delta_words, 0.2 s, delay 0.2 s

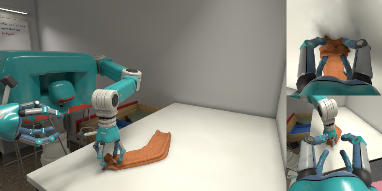R -226 169 429, 70 28 65, 34 67 -66, 50, tips 0 -32 123, 31 0 123, 0 31 123, -31 0 124. L -112 352 570, 4 100 2, -94 3 35, 55, tips 0 35 123, 33 0 122, 0 -34 122, -33 0 122. Base. Camera 1177, 0 21 98, 100 -2 0

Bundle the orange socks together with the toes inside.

R right 0 tipaway 0 close 1t500500500i500500500m500500500r500500500 L left 3 down 9 away 1 tipaway 1 tipright 1 open 5t500502501i503500501m500496501r496500501 B500500500
